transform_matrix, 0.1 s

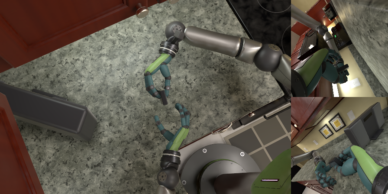R 531 98 1099, -85 44 -27, 44 89 7, 10, tips 16 32 124, 21 59 125, 4 57 125, -12 56 121, -28 54 109. L 474 119 1044, 96 -26 -9, 26 97 -4, 68, tips 15 -5 125, 21 -88 125, 4 -88 125, -12 -89 122, -27 -90 109. Camera 363 323 2127, 19 -17 -97, -68 -74 0
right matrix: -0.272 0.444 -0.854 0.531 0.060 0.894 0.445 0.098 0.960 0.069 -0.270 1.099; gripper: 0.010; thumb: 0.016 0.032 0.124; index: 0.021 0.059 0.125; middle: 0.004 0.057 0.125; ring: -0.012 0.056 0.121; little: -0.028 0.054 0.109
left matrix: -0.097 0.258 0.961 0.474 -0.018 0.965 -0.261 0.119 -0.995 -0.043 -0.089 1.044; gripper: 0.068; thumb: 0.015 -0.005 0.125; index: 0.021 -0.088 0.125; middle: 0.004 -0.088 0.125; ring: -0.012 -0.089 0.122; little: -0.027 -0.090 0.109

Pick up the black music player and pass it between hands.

right matrix: -0.272 0.444 -0.854 0.531 0.061 0.894 0.445 0.098 0.960 0.069 -0.271 1.099; gripper: 0.000; thumb: 0.015 0.054 0.116; index: 0.021 0.046 0.120; middle: 0.004 0.050 0.123; ring: -0.012 0.055 0.120; little: -0.027 0.054 0.110
left matrix: -0.098 0.258 0.961 0.487 -0.006 0.966 -0.260 0.112 -0.995 -0.031 -0.093 1.054; gripper: 0.060; thumb: 0.015 -0.009 0.125; index: 0.021 -0.083 0.125; middle: 0.004 -0.083 0.125; ring: -0.012 -0.084 0.122; little: -0.028 -0.086 0.109
